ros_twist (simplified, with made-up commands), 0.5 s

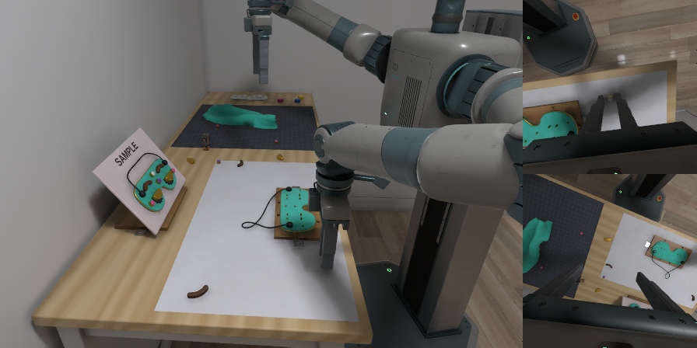R 469 -231 296, 0 0 -100, 0 100 0, 128. L 404 288 23, 0 0 -100, 21 98 0, 28. Base. Camera 621 823 516, -13 -88 -47, -99 15 0

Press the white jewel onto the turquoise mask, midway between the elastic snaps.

right_twist: {linear: {x: 0.000, y: 0.000, z: 0.000}, angular: {x: 0.00, y: 0.00, z: 0.00}}
right_gripper: {position: 0.128}
left_twist: {linear: {x: 0.000, y: 0.001, z: -0.009}, angular: {x: 0.00, y: 0.00, z: 0.00}}
left_gripper: {position: 0.028}
cmd_vel: {linear: {x: 0.000, y: 0.000}, angular: {z: 0.000}}
